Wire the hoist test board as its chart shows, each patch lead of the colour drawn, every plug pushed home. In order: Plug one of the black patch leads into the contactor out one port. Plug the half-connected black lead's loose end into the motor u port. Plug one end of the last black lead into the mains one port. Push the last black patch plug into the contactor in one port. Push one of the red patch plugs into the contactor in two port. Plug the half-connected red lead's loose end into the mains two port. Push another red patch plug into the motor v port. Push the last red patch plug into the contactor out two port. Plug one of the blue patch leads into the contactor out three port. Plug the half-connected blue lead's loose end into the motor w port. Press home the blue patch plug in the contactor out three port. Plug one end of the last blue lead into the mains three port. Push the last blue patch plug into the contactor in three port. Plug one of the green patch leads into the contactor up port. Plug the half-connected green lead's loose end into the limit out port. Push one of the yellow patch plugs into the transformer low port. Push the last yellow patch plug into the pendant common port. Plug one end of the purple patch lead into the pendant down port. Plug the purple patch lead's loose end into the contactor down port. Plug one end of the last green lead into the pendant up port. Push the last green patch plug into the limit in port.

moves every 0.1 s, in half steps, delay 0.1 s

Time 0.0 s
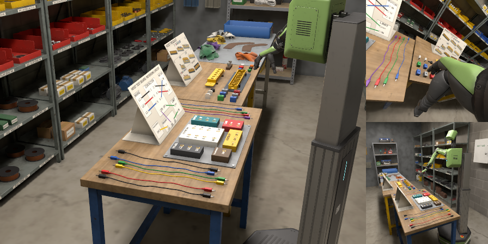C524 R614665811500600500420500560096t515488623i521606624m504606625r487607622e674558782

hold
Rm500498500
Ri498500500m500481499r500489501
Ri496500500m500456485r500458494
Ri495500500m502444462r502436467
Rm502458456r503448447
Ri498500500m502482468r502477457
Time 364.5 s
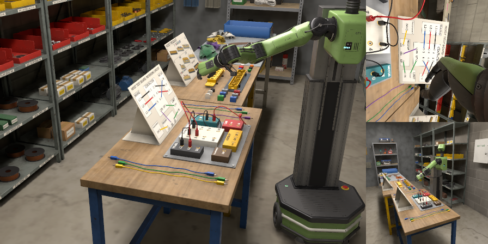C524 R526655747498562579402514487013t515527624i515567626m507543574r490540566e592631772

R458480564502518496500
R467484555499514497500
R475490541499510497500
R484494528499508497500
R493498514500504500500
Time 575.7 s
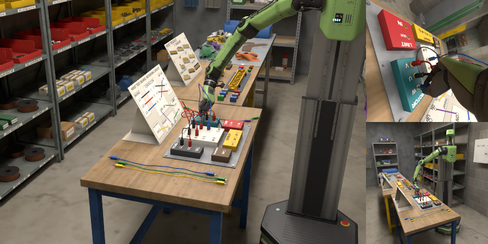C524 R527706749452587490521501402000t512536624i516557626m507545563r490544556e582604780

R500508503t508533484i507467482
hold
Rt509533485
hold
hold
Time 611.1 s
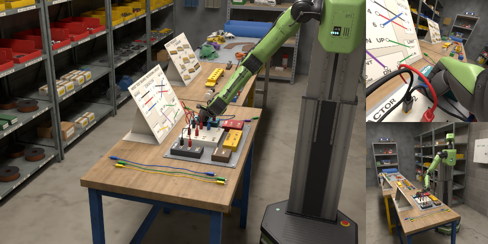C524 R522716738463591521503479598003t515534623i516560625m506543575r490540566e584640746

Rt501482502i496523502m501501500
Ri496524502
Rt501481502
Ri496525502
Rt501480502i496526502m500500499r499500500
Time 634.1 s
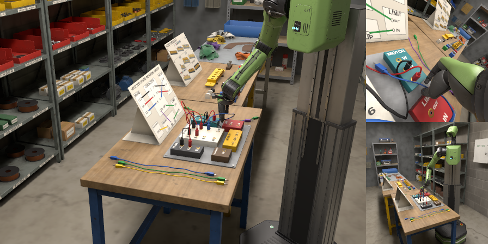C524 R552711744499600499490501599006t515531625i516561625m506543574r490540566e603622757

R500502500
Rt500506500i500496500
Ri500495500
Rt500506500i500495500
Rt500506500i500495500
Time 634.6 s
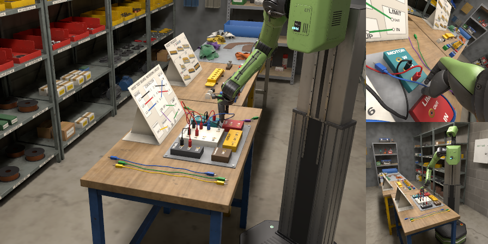C524 R552712744499600499490501599000t515536625i516558626m506543574r490540566e603622757

Rt500506500i501495500
Rt500506500i501494500
R500500500500500500500t500508499i501494499
Ri501493498
Rt500510496i501491497
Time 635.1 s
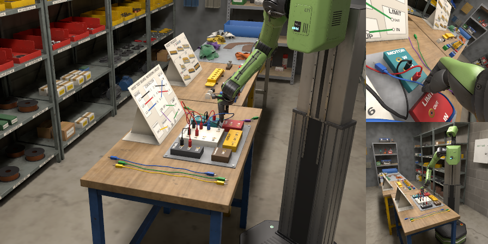C524 R552712744499600499490501599000t515539626i516554626m506543574r490540566e603622757

Rt501518493i503482494m500500497r500501498
Rt503526489i505474489r500500497
Rt503528488i505474488m500500497
Rt502528488m500500497r500500497
R500496498m500500497r500500497
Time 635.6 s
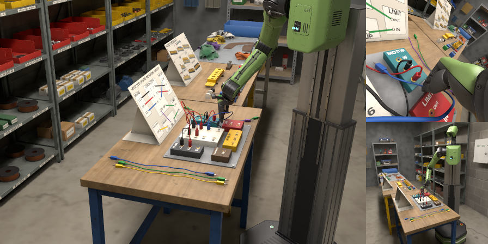C524 R552712744499600499490501599000t516539626i517552626m506543571r490540563e603622757

R500494498m500500497
R502490500m500500497r500500497
R504488500502500500500m500500497
R504486498m500500497r500501497
R504484496m500500497
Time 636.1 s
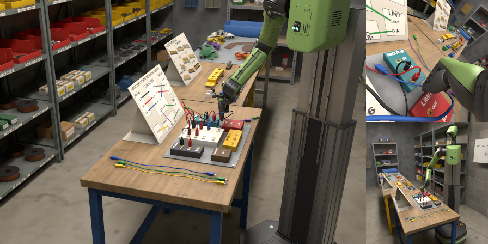C524 R552709744499600500490500599000t515539626i517552626m506543566r490540559e603621758

R504482496500500502500m500501498
R504478496r500501499
R507476493500500502500m500501499
R509474491r499501499
R509470489500502504500r499501499
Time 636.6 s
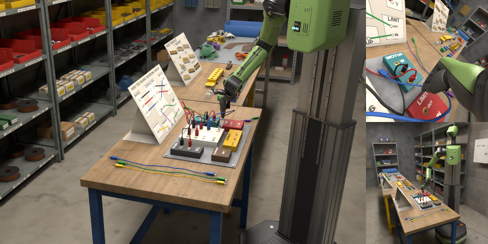C524 R554704743497600500490499599000t515539626i517552626m506545563r490542557e603618761

R512468485500504504500
R514466483497506506500
R514464483497506506500
R514464485497506506500
R514464485497506506500
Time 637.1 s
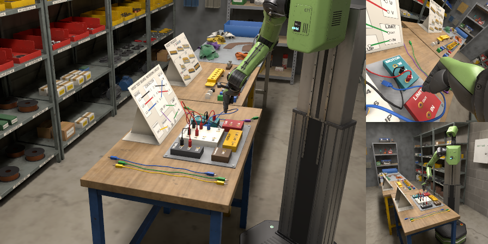C524 R556695739492600500494500600000t515540626i517552626m506545563r489543556e605614764

R515464487499506506500
R515464489499506506500
R515466491499506506500
R515466493500506504500
R513468495500506504500
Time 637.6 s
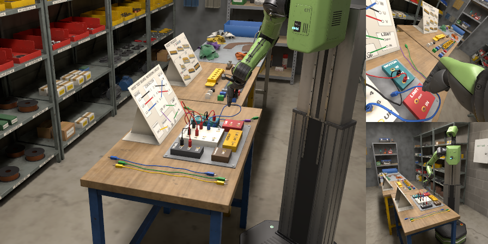C524 R560686736487599499499501600000t515541625i517550625m506545563r489543556e606610767

R510470497500504504500
R510474497500504504500
R508476497500504504500
R508478499502504502500
R506480499502504502500
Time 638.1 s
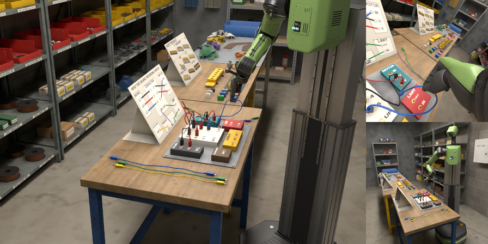C524 R563678735483599500503501600000t515541625i517550625m506545563r489543556e605607769

R506484499500504502500
R506486499500502502500
R504490500500502502500
R504492500
hold
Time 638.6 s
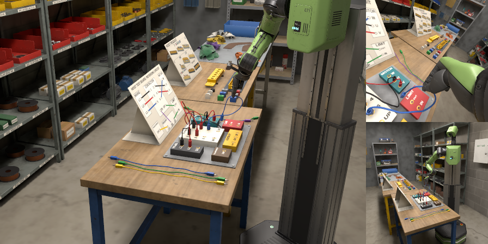C524 R564675735481598501506501600000t515541625i517550625m506545563r489543556e605606770

R500498500
hold
hold
hold
hold
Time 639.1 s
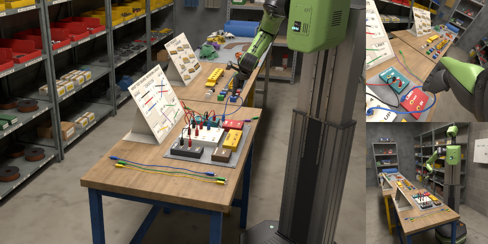C524 R564674735481598501506500600000t515541625i517550625m506545563r489543556e605606770

hold
hold
hold
hold
hold
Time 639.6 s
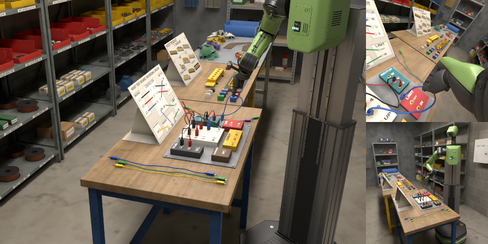C524 R564674735481598501505500600000t515541625i517550625m506545563r489543556e605606770

hold
hold
R504498504502502500500
R507496511
R507496515504504500500
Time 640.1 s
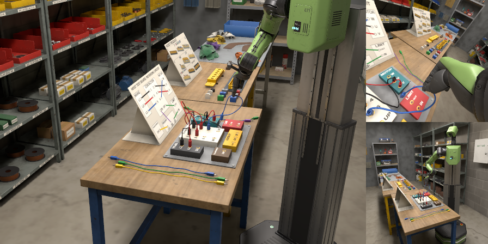C524 R564674736481598502506500600000t515541625i517550625m506545563r489543556e605605770

R507496515506504501500
R508496517506506501500
R508496517506506501500
R506498519506506501500
R506498521506506501500
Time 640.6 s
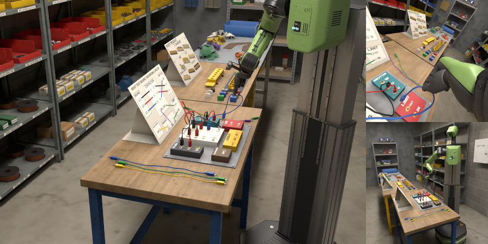C524 R566673741480598507511495599000t515541625i517550625m506545563r489543556e605603771

R506496521508506503500
R504496520508506503500
R502498522508506501500
R502500524510506501500
R502500522510506501500
